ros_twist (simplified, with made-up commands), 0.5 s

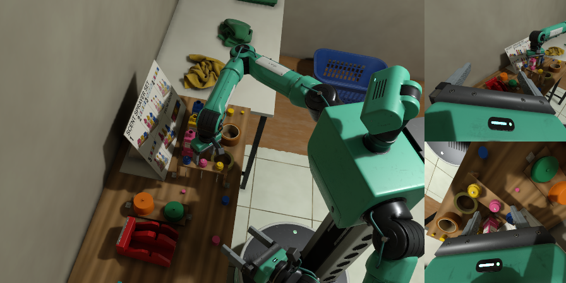R 458 -306 176, 0 0 -100, 90 44 0, 69. L 497 153 444, 52 -85 -13, -82 -44 -38, 110. Camera 766 529 1426, -23 -57 -79, -96 25 9

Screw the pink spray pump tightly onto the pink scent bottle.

right_twist: {linear: {x: 0.000, y: -0.001, z: -0.043}, angular: {x: 0.00, y: 0.00, z: 0.00}}
right_gripper: {position: 0.050}
left_twist: {linear: {x: 0.000, y: 0.000, z: 0.000}, angular: {x: 0.00, y: 0.00, z: 0.00}}
left_gripper: {position: 0.110}
